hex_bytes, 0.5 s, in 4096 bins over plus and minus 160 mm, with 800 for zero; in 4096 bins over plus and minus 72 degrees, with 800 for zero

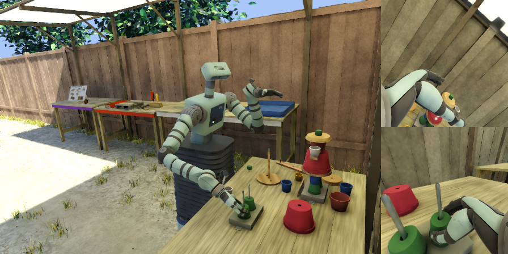R 176 664 943, 73 68 7, 10 0 -100, 41, tips 13 12 104, 18 64 105, 3 67 105. L 434 258 1386, -10 8 -99, -99 -5 10, 81, tips 13 10 103, 18 -89 104, 3 -90 105. Base. Camera 728, -2 28 96, 100 8 0

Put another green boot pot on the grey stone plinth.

8008008008008008005617F96F081C8028ED81880388F80C800800800800800800000800800800800800800800800800800800800
